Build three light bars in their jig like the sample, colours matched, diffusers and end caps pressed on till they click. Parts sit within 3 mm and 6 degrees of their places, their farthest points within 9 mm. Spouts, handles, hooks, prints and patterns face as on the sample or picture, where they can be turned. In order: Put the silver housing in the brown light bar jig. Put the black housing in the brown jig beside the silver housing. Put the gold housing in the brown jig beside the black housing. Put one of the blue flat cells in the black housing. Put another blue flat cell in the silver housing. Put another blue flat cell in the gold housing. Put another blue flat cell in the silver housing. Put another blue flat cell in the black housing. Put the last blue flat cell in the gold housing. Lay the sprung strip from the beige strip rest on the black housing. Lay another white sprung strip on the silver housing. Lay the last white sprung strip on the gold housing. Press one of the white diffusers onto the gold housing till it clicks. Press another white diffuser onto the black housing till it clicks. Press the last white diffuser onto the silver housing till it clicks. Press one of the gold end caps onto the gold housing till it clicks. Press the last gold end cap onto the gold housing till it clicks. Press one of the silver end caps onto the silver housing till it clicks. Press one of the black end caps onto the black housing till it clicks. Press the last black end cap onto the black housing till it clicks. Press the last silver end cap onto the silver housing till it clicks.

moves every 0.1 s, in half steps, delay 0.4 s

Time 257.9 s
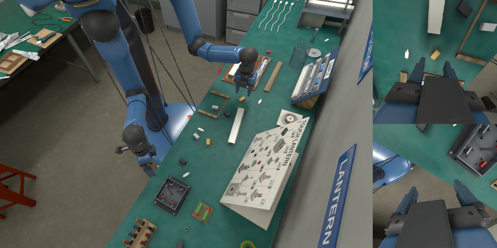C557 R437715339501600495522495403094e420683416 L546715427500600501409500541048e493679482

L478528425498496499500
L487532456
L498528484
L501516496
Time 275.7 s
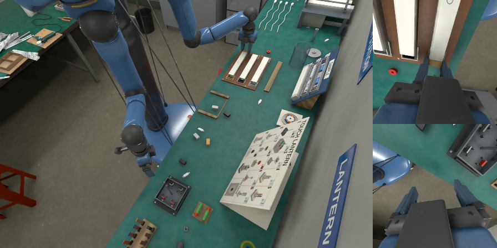C557 R436715339502600495522495403094e420682416 L564723519501600500413501549032e487682504

L500508500
L500502500
L500496500
L500492500
L500492500
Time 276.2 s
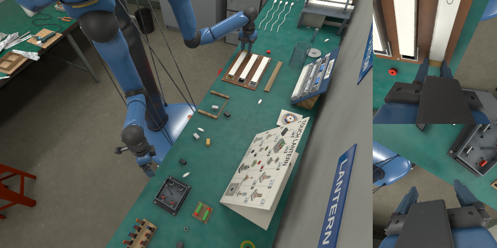C557 R437715339501600495522495403094e420683416 L564724519500600500413500549032e487682504

hold
hold
hold
L500504500
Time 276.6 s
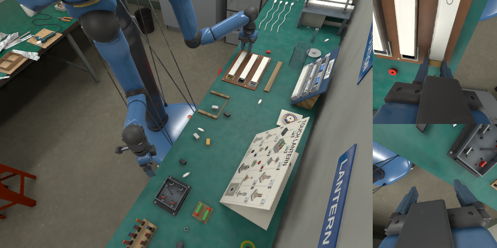C557 R437714339501600495522495403094e420683416 L564723519499600500413499549032e488682504

L500506500500500500511
L499504502
hold
hold
hold
